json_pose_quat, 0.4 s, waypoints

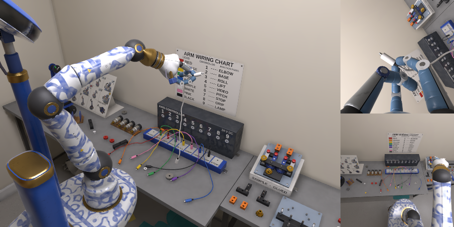R 432 -167 1418, 73 -48 -48, 13 79 -60, 14, tips 0 29 102, 8 1 143, -9 1 143. Base. Camera -372 -681 1841, 67 52 -53, 62 -79 1
{"arm": {"position": [0.432, -0.167, 1.418], "rotation": [0.399, -0.073, 0.858, -0.314], "gripper": 0.014, "thumb": [0.000, 0.029, 0.102], "index": [0.008, 0.001, 0.143], "middle": [-0.009, 0.001, 0.143]}, "base": [0.000, 0.000, 0.000]}

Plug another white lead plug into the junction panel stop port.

{"arm": {"position": [0.385, -0.157, 1.419], "rotation": [0.356, -0.135, 0.860, -0.339], "gripper": 0.013, "thumb": [0.000, 0.029, 0.103], "index": [-0.008, 0.000, 0.134], "middle": [0.007, 0.001, 0.135]}}
